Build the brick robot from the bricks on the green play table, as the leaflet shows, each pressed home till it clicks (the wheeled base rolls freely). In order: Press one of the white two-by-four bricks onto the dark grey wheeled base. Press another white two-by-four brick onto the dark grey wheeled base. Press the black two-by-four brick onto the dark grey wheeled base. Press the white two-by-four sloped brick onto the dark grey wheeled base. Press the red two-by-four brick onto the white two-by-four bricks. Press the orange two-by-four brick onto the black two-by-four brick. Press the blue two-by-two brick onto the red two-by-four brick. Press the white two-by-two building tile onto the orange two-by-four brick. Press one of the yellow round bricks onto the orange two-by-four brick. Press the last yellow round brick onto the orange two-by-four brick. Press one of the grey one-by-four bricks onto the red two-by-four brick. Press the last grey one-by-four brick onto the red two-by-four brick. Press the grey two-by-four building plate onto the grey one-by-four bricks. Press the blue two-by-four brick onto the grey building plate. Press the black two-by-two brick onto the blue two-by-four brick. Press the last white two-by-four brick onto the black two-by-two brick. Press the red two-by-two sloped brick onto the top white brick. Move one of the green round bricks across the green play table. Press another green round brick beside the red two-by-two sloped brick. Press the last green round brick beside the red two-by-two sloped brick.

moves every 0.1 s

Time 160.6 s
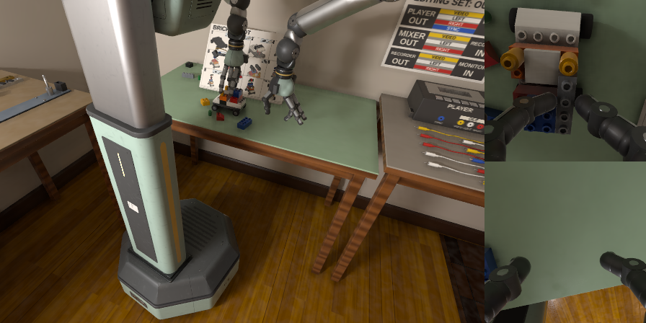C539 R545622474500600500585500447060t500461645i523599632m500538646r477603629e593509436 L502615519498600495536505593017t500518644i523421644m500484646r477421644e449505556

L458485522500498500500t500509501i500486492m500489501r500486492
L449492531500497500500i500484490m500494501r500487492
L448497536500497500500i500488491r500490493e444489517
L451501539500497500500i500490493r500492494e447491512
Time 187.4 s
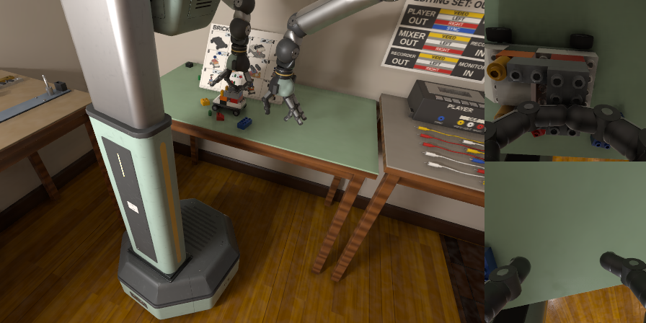C539 R545623474500600500585500447060t500461645i523599632m500538646r477603629e593509436 L506617510500600500594500465000t500509627i523399631m500495628r477397629e455514551

L498499499
L500496499t500497502
L500495499t500496498i500500499m500508496r500503502
Lt500490493i500503502m500518488r500506505
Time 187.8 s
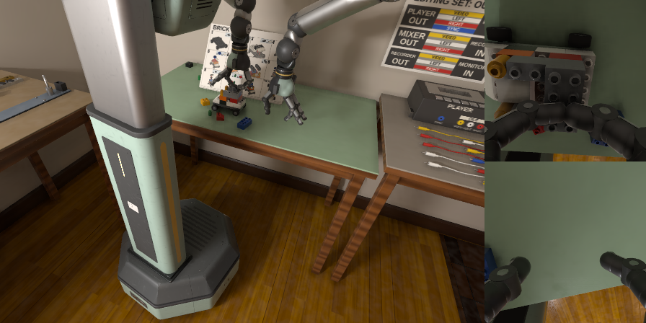C539 R545623474500600500585500447060t500461645i523599632m500538646r477603629e593509436 L507616510500600500594500465000t500508629i523400632m500495631r477399630e455513551

Lt500485488i500506505m500524480r500506505
Lt500486489i500506505m500523481r500506505
Li500505503m500522482r500506505
R496498500 L498498501500498500500t500487491i500503502m500522484r500506504
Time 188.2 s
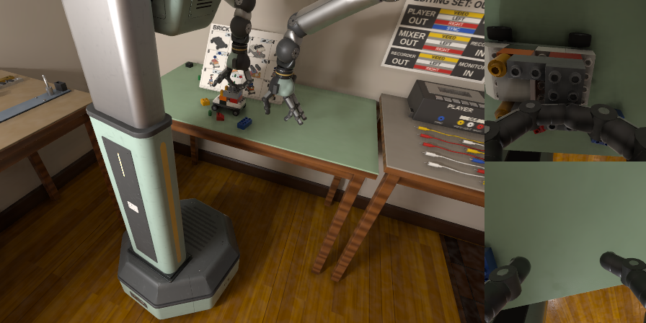C539 R545622474500600500585500447060t500461645i523599632m500538646r477603629e593509436 L507615510500600500594500465000t500507628i523409638m500496630r477405636e455513551

R479493503 L493492507500485500500t500496497i500499499m500511493r500501501
R460490507500500499500 L487486514500470500500t500514505i500492494m500486505r500494496e488484510
R446498510 L484487519500462499500t500530508i500490492m500468509r500490492e483485512
R443509510499500499500 L483491520500460499500i500491492m500467508r500492493e480496511
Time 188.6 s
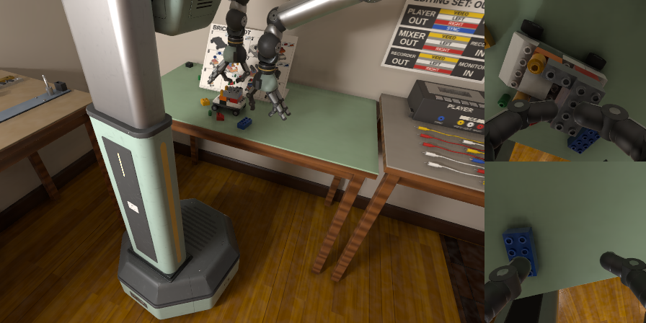C539 R527621477500600500585500447060t500461645i523599632m500538646r477603629e588511451 L502611517500600501599500510024t500521634i523402633m500480636r477401633e449508555

R453520508499500499500 L483495519500459500500t500524504i500494495m500474505r500496496e482493510
R467525505 L484496519500458500500t500513501r500496496e483490509
R484517501 L485497519500458500500r500497498
L485498518500459500500
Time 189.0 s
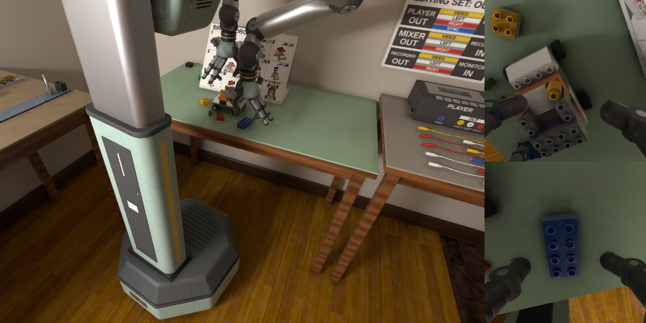C539 R515629480501600499585499447060t500461645i523599632m500538646r477603629e578521465 L495609526500600501574500568059t500539636i523397629m500461639r477400632e440506560

R499500499500500500500 L485499519499459500500r500496496
L484499520500459500500t500499500m500501500r500498498e477502507
L484500520500459500500t500499500e481494506
L485501519500459500500t500500501e482496505
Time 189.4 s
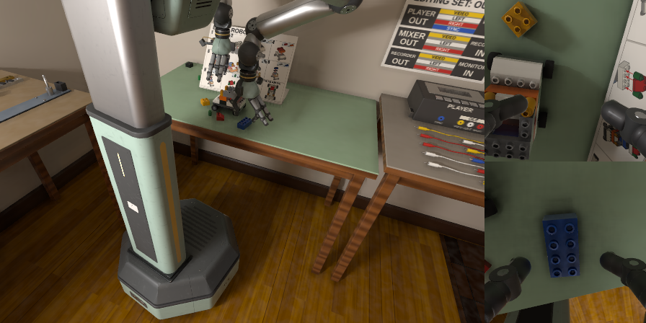C539 R515629480501600499585498447060t500461645i523599632m500538646r477603629e578521465 L488609535500600500520500598059t500539637i523397629m500462639r477398629e430507563

L484503519500459500500e478501505
L484504519500459500500t500501500
L484505519500459500500
L484506519500459500500
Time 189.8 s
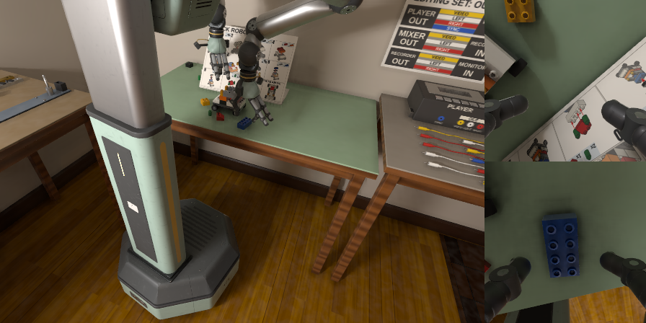C539 R515629480501600499585499447060t500461645i523599632m500538646r477603629e578521465 L482612543500600500458500591060t500539637i523397629m500462639r477398629e420509565

L485509519500459500500
L485514518500461500500
L487520516500466499500
L490524512501474499500e491513498
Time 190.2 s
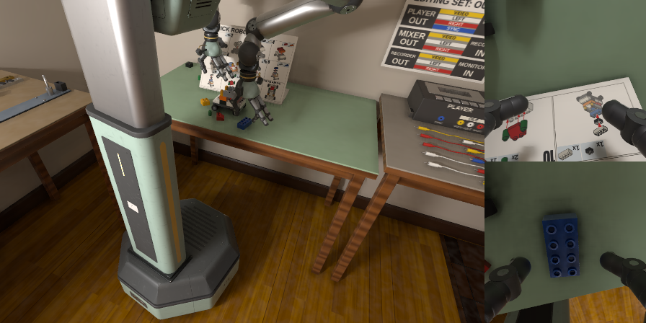C539 R515629480501600499585498447060t500461645i523599632m500538646r477603629e578521465 L476619551500600500416500555060t500540637i523397629m500462639r477398629e412515565

L494517506501486500500
L498505501500496500500
hold
hold
hold
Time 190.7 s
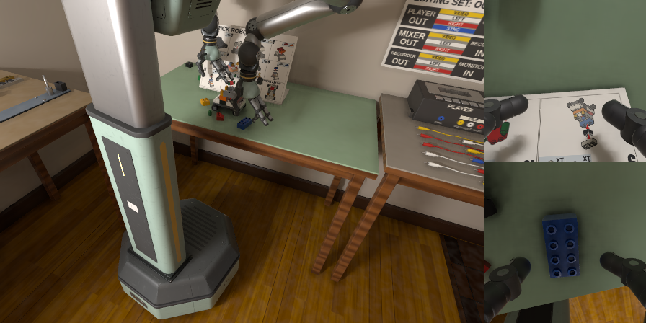C539 R515629480501600499585498447060t500461645i523599632m500538646r477603629e578522465 L475622552500600500412500548060t500540637i523397629m500462639r477398629e411517564

hold
L500499499
L501499499
hold
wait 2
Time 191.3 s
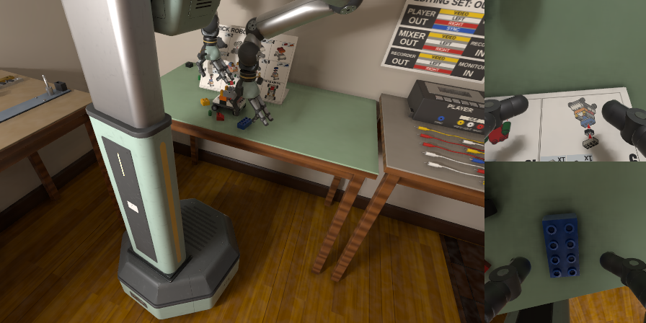C539 R515629480501600499585498447060t500461645i523599632m500538646r477603629e578522465 L475622552500600500413500548060t500540637i523397629m500462639r477398629e411517564

R500507500t500504500i500503497m500497500
R500514501t500507500m500493500
R500515501t500510500m500490500
R500512500t500512500m500488500
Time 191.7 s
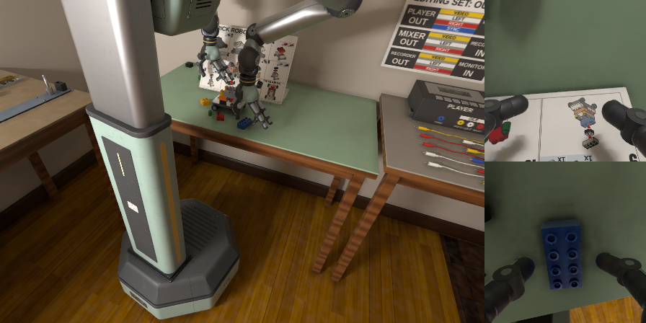C539 R515633480501600499585498447053t500464645i523599633m500534646r477603629e577524465 L475622552500600500413500548060t500540637i523397629m500462639r477398629e411517564

R500506499t500512500m500488500
R500501499t500512500m500488500
Rt500504499m500496499
Rt500511496i500502498m500484494r500497502
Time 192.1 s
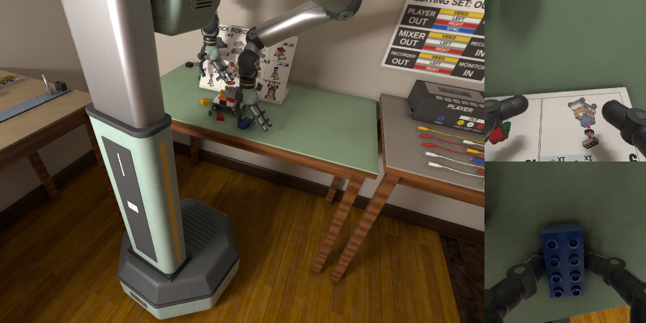C539 R515636480501600499585498447029t500476645i523599633m500522647r477603629e577526465 L475622552500600500413500548060t500540637i523397629m500462639r477398629e411517564

Rt500520492i500499501m500471486r500494505
Rt500526489i500496503m500463481r500494505
R500498499i500495504r500494505
R500492499t500525489i500494504r500494505
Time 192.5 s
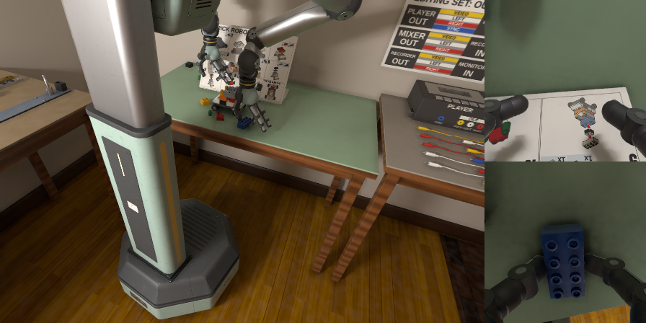C539 R515636480501600499585498447025t500478644i523595636m500520645r477597634e577525465 L475622552500600500413500548060t500540637i523397629m500462639r477398629e411517564

R499483501i500494504r500493505
R497466507500498500500r500493505e500476511
R494452514500497500500i500494504r500494504
R490449527500495500500i500494503r500494504
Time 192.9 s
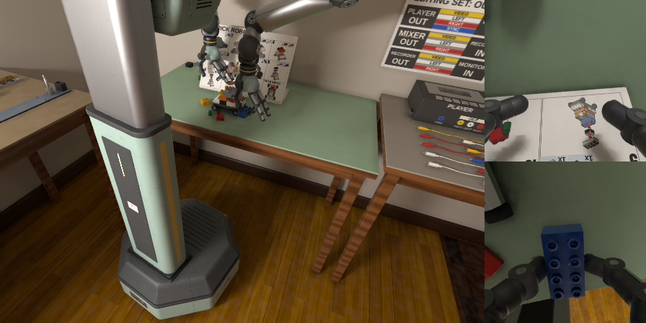C539 R514622484501600500586499449025t500478644i523589640m500520645r477589640e577516469 L475622552500600500413500548060t500540637i523397629m500462639r477398629e411517564

R488455536499493499500
R485463545500491499500e479467530
R483475548500491500500i500496502r500499500e474465531
R486494540500492500500i500495503
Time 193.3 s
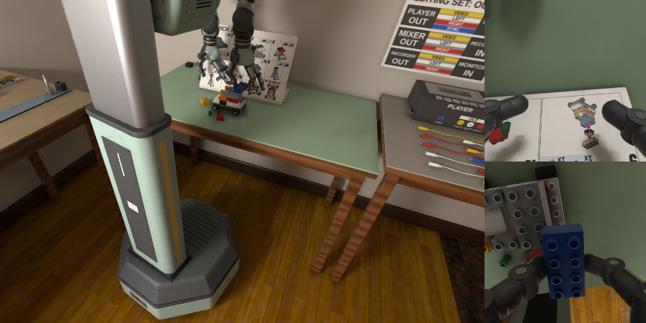C539 R509606502502600500592498460025t500478644i523583643m500520645r477585642e569501481 L475622552500600500413500548060t500540637i523397629m500462639r477398629e411517564

R491509527500494500500
R496511512r500497501
Ri500499500r500496502
R501500499
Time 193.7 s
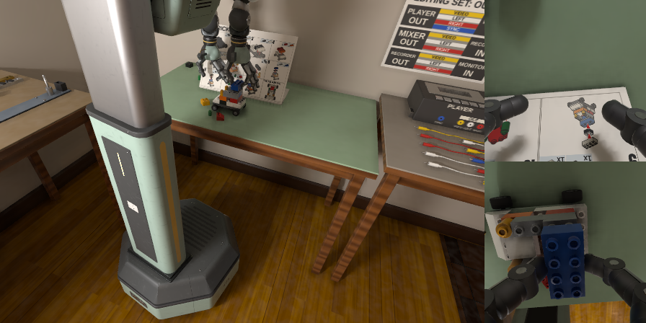C539 R506610510502600499594498465025t500478644i523579645m500520645r477583643e564502485 L475622552500600500413500548060t500540637i523397629m500462639r477398629e411517565

Rr500495502
Ri500499500
R499502500
R499504500500499500500
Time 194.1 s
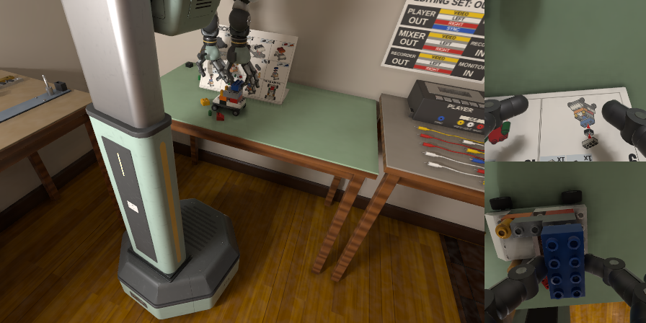C539 R506610510502600499594498465025t500478644i523578645m500520645r477578645e564503485 L475622552500600500413500548060t500540637i523397629m500462639r477398629e411517564

R499503500
R499501499
R500501498
R500503498
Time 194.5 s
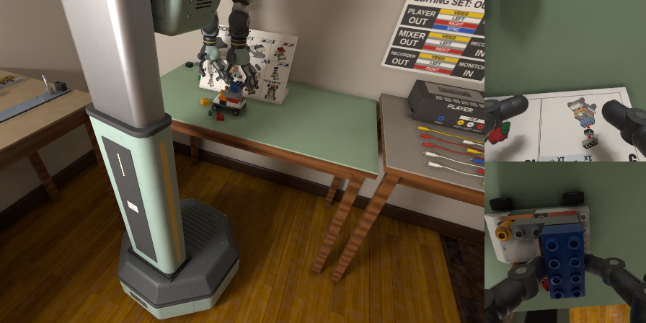C539 R506611510502600499594498465025t500478644i523577645m500520645r477577645e564503485 L475622552500600500413500548060t500540637i523397629m500462639r477398629e411517564

R500505498
R500508498
R501511497
R501513497
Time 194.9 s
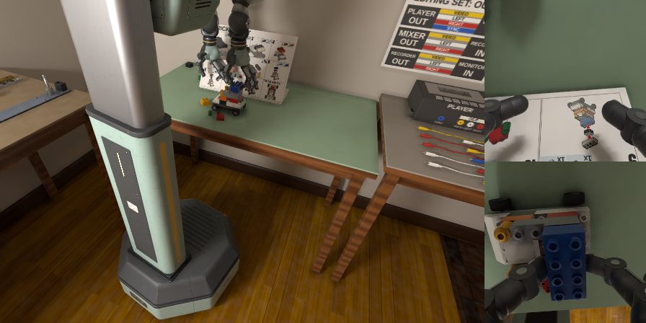C539 R506612510502600500594498466025t500479643i523577645m500521645r477577645e564504485 L475622552500600500413500548060t500540637i523397629m500462639r477398629e411517564

R501513497
hold
R501508497
hold
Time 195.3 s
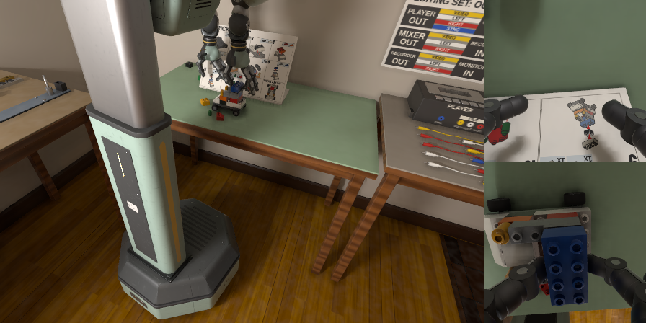C539 R506613510502600500594498466025t500479643i523577645m500521645r477577645e563505485 L475622552500600500413500548060t500540637i523397629m500462639r477398629e411517564

hold
R500503498
R500499499
R500497499
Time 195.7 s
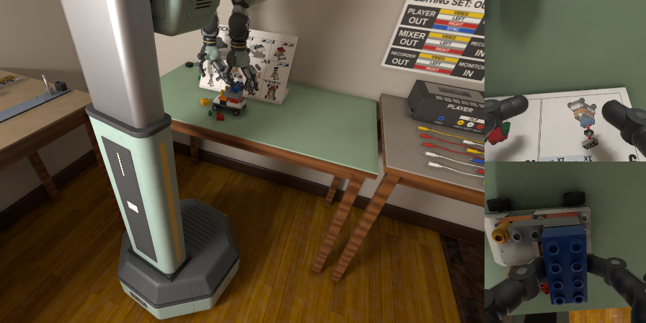C539 R506613510502600499594498466025t500479643i523577645m500521645r477577645e563505485 L475622552500600500413500548060t500540637i523397629m500462639r477398629e411517564

R500496499
hold
R499498499
hold
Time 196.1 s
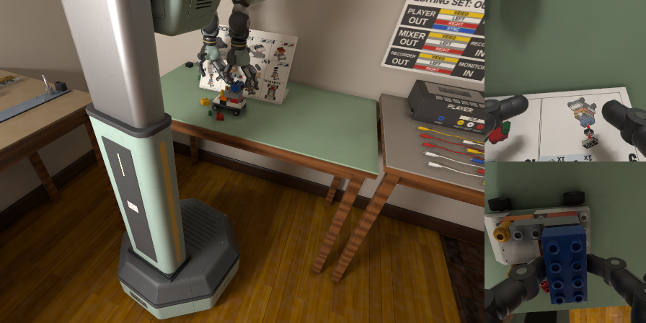C539 R506612510502600499594498465025t500479644i523577645m500521645r477577645e564504485 L475622552500600500413500548060t500540637i523397629m500462639r477398629e411517564

hold
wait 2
R500500498
hold
hold
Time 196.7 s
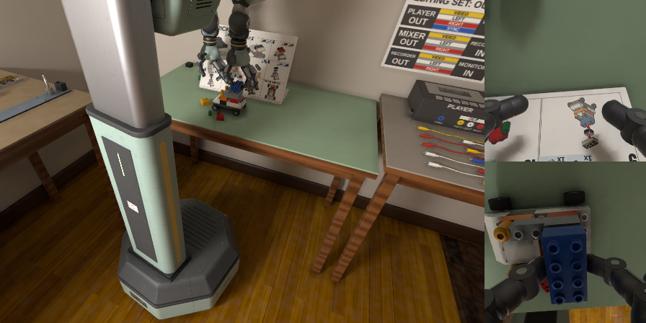C539 R506612510502600499594498465025t500479644i523577645m500521645r477577645e564504485 L475622552500600500413500548060t500540637i523397629m500462639r477398629e411517564

hold
R500500498
R500500498500500499500
hold
R500501499
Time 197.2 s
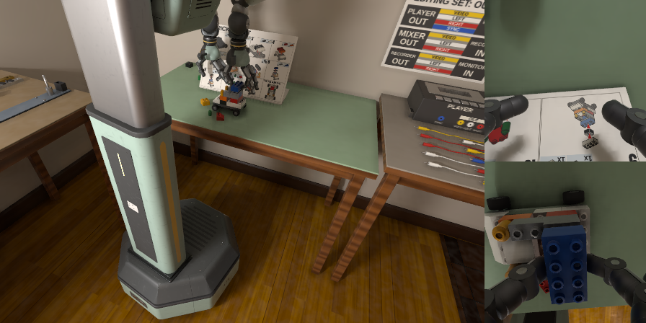C539 R506612510503600499594497466025t500479644i523577645m500521645r477577645e563504486 L475622552500600500413500548060t500540637i523397629m500462639r477398629e411517564

R500502499
R500503499
R500505499
R501508498
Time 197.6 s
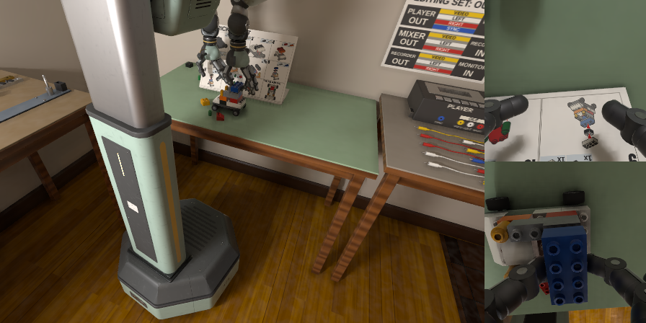C539 R506613510503600500594497466025t500479643i523577645m500521645r477577645e563505486 L475622552500600500413500548060t500540637i523397629m500462639r477398629e411517564

R501512498
R502514497500500500500
R502513497
Rt500519492m500468485
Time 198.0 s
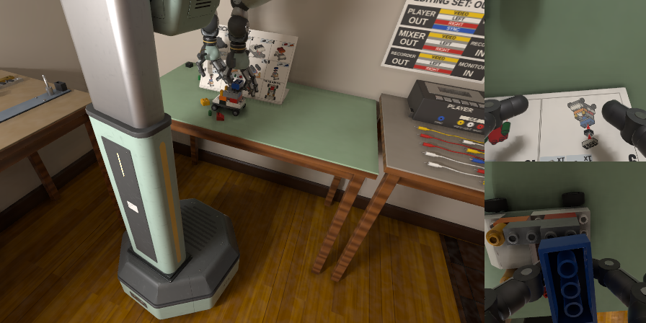C539 R506615510502600500594498466014t500484641i523577645m500516644r477578645e563506485 L475622552500600500413500548060t500540637i523397629m500462639r477398629e411517564

Rt500515495i500501500m500472487r500501500
Rt500516494m500471486
Rt500517493m500470485
hold
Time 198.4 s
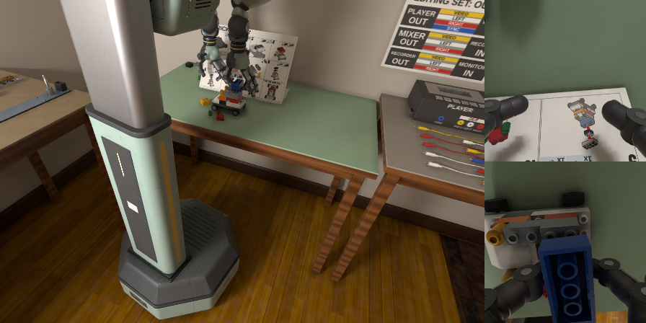C539 R506615510502600500594498465014t500484642i523579645m500516644r477579645e563506485 L475622552500600500413500548060t500540637i523397629m500462639r477398629e411517564

hold
R501507497t500516494i500502499m500472486r500502499
R501505497t500507499i500511494m500485495r500511494
R501504497t500497502i500519488m500500501r500514492
